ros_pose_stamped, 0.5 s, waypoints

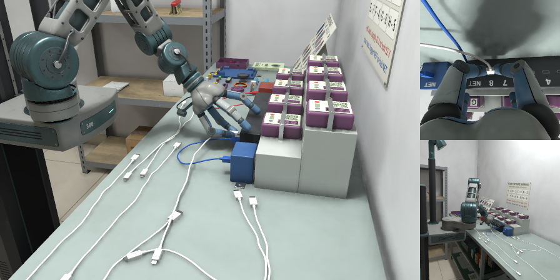R 544 127 855, 70 -3 -72, 54 67 50, 83, tips 0 -19 155, 22 0 158, 0 83 158, -87 0 158. Base. Camera 743 -795 1276, -26 86 -44, 96 28 -1
pose: {position: {x: 0.5439, y: 0.1271, z: 0.8546}, orientation: {x: 0.379, y: 0.846, z: 0.140, w: 0.348}}
gripper: {position: 0.0833}
thumb: {thumb_x: 0.0000, thumb_y: -0.0193, thumb_z: 0.1554}
index: {index_x: 0.0225, index_y: 0.0000, index_z: 0.1578}
middle: {middle_x: 0.0000, middle_y: 0.0830, middle_z: 0.1578}
ring: {ring_x: -0.0870, ring_y: 0.0000, ring_z: 0.1576}
base: {forward: 0.0000, left: 0.0000, turn_left: 0.000}

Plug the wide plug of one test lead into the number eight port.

pose: {position: {x: 0.5156, y: 0.1257, z: 0.8550}, orientation: {x: 0.379, y: 0.846, z: 0.139, w: 0.349}}
gripper: {position: 0.0683}
thumb: {thumb_x: 0.0000, thumb_y: -0.0137, thumb_z: 0.1526}
index: {index_x: 0.0119, index_y: 0.0000, index_z: 0.1537}
middle: {middle_x: 0.0000, middle_y: 0.0826, middle_z: 0.1580}
ring: {ring_x: -0.0874, ring_y: 0.0000, ring_z: 0.1575}
base: {forward: 0.0001, left: 0.0000, turn_left: 0.000}
